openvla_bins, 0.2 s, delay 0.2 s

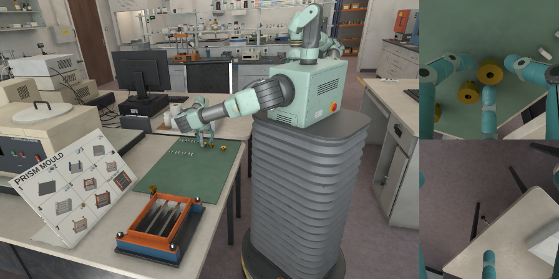R 461 -352 1367, 6 89 44, -99 0 14, 142, tips 0 -82 147, 71 41 147, -71 41 147. L -31 20 1444, 7 89 45, -75 -25 61, 40, tips 0 28 146, 24 -14 147, -25 -14 146. Base. Camera 692, -6 -89 -44

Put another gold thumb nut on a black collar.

128 128 128 128 128 128 255 128 128 128 128 128 128 128 128 128 127 129 128 128 128 128 73 128 128 128 128 128 128 128 128 128 128 128 128
